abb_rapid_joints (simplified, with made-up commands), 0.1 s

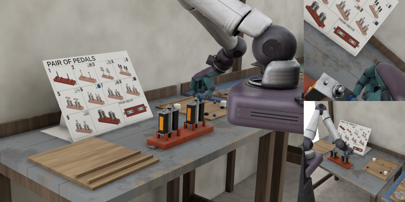R joints -1 57 -65 134 121 67 -126, 335 -250 919, 4 -2 -100, 95 -31 4, 0, tips 17 36 104, 19 56 105, 7 44 72, -10 41 64, -22 39 57. Torso joints 736. Base. Camera -82 1117 1261, 40 -89 -24, -91 -41 1
MoveAbsJ [-0.8,56.7,-64.5,133.5,121.1,67.4,-125.8], v10, fine, tool0;
g_MoveTo 0.0;
Set_thumb [17.4,36.1,103.9];
Set_index [19.0,55.8,105.0];
Set_middle [6.5,43.7,71.6];
Set_ring [-9.8,40.8,63.5];
Set_little [-21.7,39.2,57.4];
Set_torso [736.4];
Set_base [0.0,0.0,0.0];

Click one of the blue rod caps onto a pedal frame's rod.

MoveAbsJ [0.0,58.3,-62.9,133.6,122.8,67.7,-127.0], v80, fine, tool0;
Set_thumb [17.5,38.2,104.1];
Set_index [18.9,53.4,105.8];
Set_middle [6.4,43.5,71.5];
Set_ring [-9.8,41.0,63.4];
Set_little [-21.5,39.2,57.2];
Set_torso [735.5];
Set_base [0.0,-0.1,0.0];
